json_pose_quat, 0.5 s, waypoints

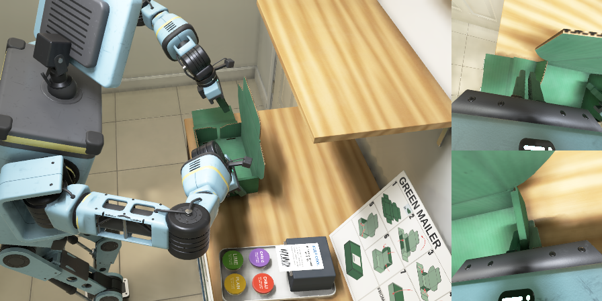R 549 -98 24, 49 4 -87, 3 -100 -3, 9. L 549 180 116, 43 -10 -90, -2 -100 10, 8. Base. Camera 325 -985 1188, 13 67 -73, 98 -18 1
{"right": {"position": [0.549, -0.098, 0.024], "rotation": [0.020, -0.968, -0.009, -0.252], "gripper": 0.009}, "left": {"position": [0.549, 0.180, 0.116], "rotation": [0.049, 0.974, 0.000, 0.220], "gripper": 0.008}, "base": [0.000, 0.000, 0.000]}

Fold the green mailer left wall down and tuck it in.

{"right": {"position": [0.551, -0.103, 0.024], "rotation": [0.092, -0.962, 0.010, -0.257], "gripper": 0.000}, "left": {"position": [0.549, 0.286, 0.129], "rotation": [0.153, 0.984, -0.020, 0.090], "gripper": 0.000}}
